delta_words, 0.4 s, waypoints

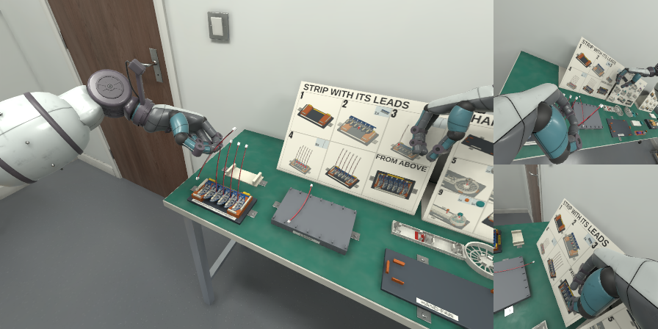R 438 329 480, -22 95 -22, -22 17 96, 15, tips 21 40 153, 30 75 154, 6 75 154. L -77 317 450, 65 43 -63, -51 -37 -78, 0, tips 25 -50 133, 28 -65 135, 9 -56 79. Base. Camera 526, 0 61 79, 100 0 0

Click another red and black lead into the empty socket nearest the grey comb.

R right 0 close 1t500500500i500501500m500500500 L left 26 down 32 away 62 tipnear 9 ccw 23 tipright 14 open 1t501495497i501505497m500501501 B500500500
